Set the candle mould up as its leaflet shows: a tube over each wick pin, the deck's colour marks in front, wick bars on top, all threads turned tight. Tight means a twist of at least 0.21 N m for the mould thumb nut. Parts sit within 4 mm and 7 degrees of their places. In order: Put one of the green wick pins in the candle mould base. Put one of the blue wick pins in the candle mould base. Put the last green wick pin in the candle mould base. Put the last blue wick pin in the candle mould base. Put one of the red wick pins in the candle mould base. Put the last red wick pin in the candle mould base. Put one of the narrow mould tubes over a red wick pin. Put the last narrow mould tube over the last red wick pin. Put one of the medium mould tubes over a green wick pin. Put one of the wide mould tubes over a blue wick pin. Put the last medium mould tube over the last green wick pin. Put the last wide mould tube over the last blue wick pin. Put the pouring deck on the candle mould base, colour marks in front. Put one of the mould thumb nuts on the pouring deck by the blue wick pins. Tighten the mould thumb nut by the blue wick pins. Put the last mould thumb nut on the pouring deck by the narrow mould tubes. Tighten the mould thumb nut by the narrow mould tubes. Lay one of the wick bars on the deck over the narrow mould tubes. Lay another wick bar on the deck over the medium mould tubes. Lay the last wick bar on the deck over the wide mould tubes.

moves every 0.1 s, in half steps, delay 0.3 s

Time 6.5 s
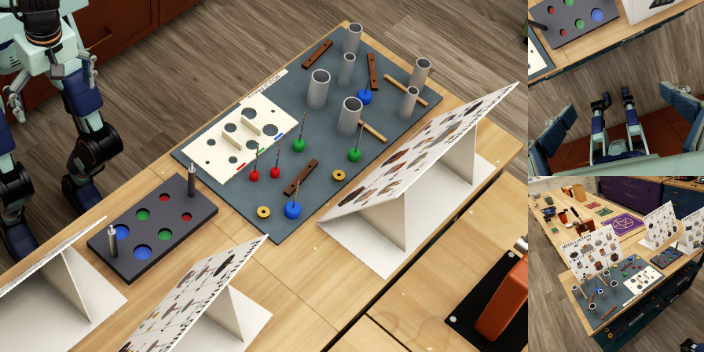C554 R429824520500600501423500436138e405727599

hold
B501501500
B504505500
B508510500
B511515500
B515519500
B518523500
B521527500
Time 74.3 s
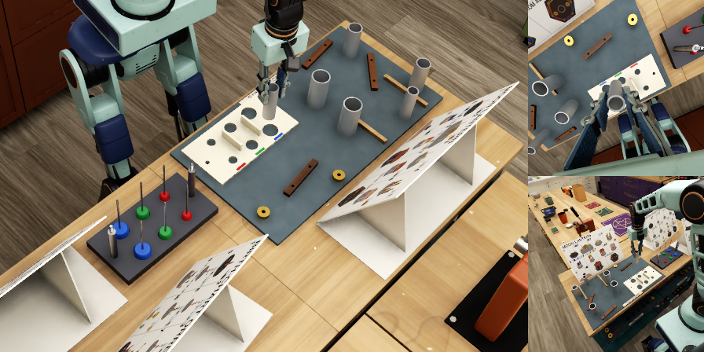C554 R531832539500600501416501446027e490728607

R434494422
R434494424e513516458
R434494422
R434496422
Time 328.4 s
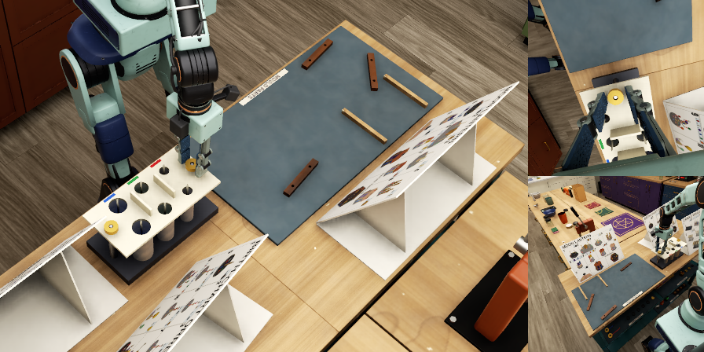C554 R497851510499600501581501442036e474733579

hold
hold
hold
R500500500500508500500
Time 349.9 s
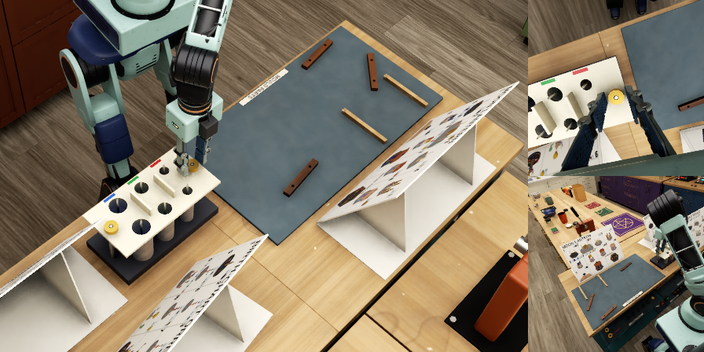C554 R496851510499600501559500581036e508743587

hold
R500500500500502500481
hold
hold
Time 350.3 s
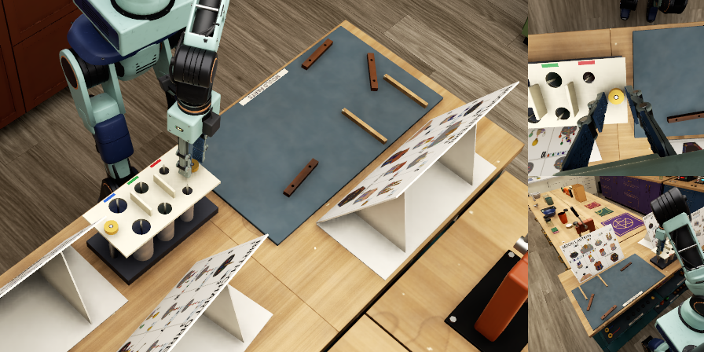C554 R496851510500600501551499586036e508743587

hold
hold
hold
R500500500500516500500
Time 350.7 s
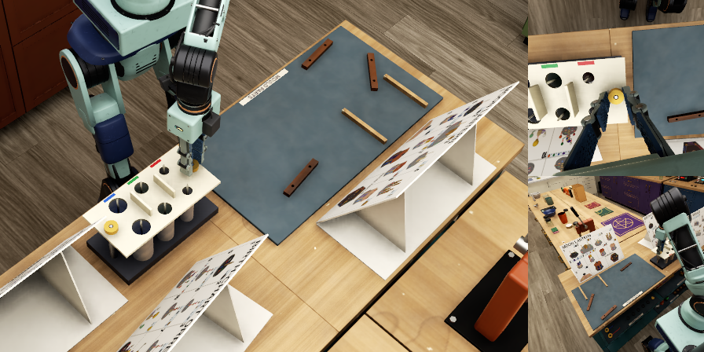C554 R496851510500600501552499585027e508743587

R500500500500548502500
R500500500500554502500
R500500500500528500500
hold
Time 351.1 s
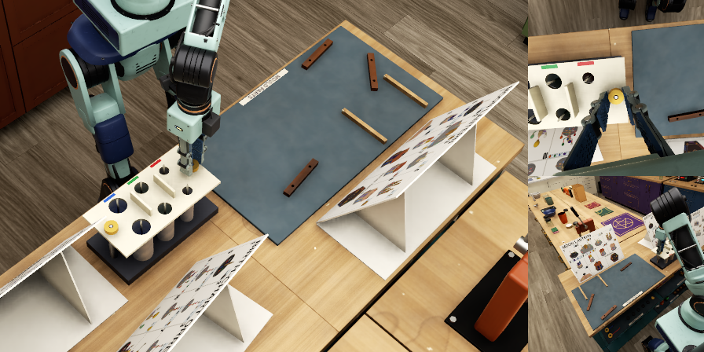C554 R496851510500600501560499580027e510744587

hold
R500500500500538500500
R500500500498570500500
R500500498498550502500
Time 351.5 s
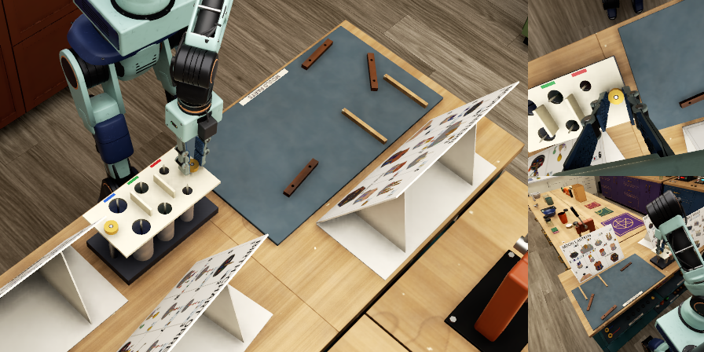C554 R497851510500600501574499567027e511745587

R500500500500516502500
hold
hold
R498500500500530500500
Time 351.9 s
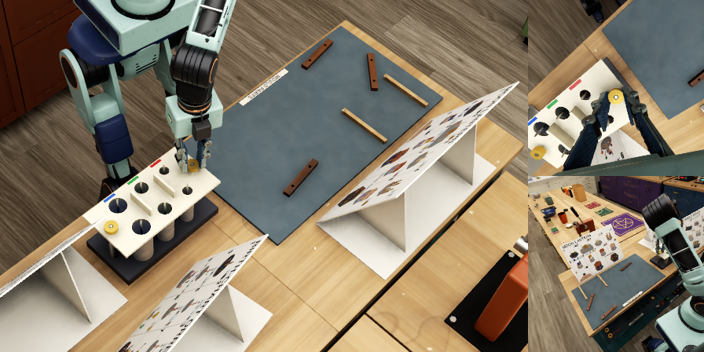C554 R497851510499600501592500540025e514747588

R498500500500554500500e524520501
R500502500500542500500
hold
hold
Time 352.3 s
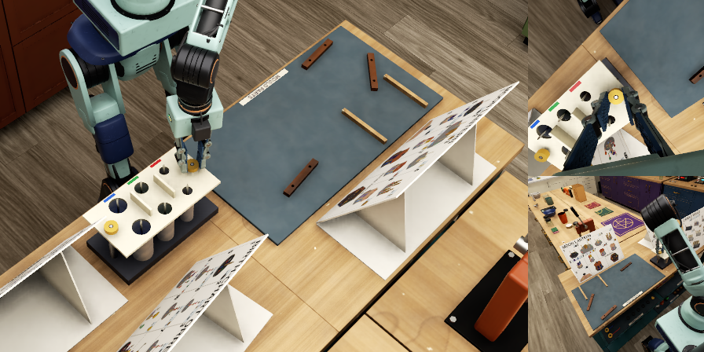C554 R497851510500600501596500527027e516749588

R498502500500510502500
R498502500500518502500
R498502498500516500500
hold
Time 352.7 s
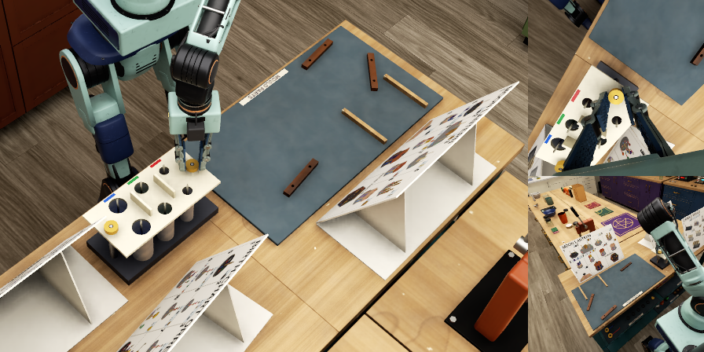C554 R497851510500600501599500514027e518750588

hold
R500500500500500500500
hold
hold
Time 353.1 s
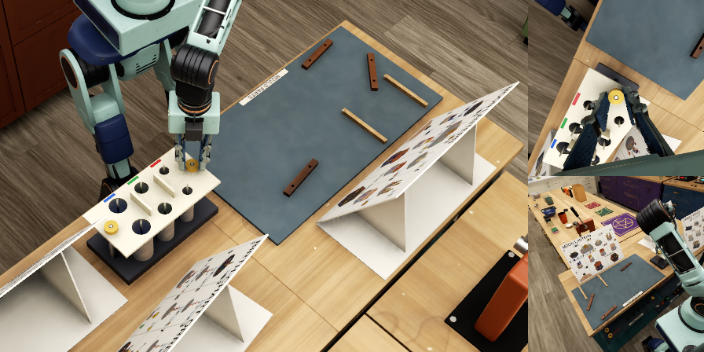C554 R497851510500600501600500506027e518750588

hold
R500500500500500500510
R500500500500500500509
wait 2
R500500500500498500500
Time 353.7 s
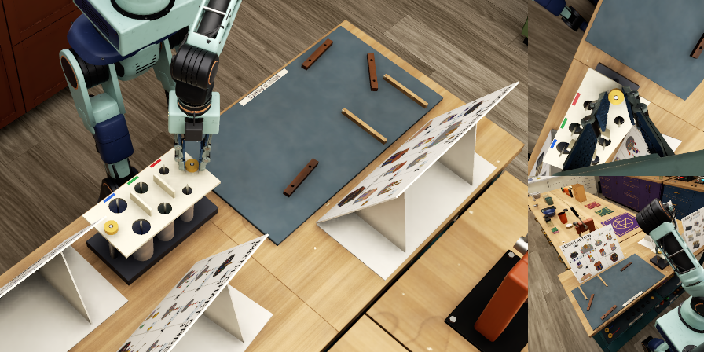C554 R497851510500600501600500506035e518750588

R500500498500478500500
R498500498500450500500
R498500500500434500500
R500500500500432500500
